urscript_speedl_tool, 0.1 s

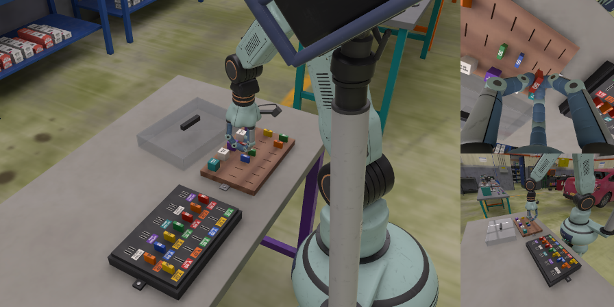R 34 796 1050, 1 100 0, -51 0 -86, 3, tips 0 -12 145, 5 7 143, -5 7 143. Base. Camera 904, 0 62 79, 100 0 0

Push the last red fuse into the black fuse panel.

speedl(in_tool([0.021, 0.228, 0.000, 0.04, 0.00, 0.00]), a=5)
rq_move(174)
set_thumb([0.000, 0.000, 0.000])
set_index([0.000, 0.000, 0.000])
set_middle([0.000, 0.000, 0.000])
set_base([0.000, 0.000, 0.00])
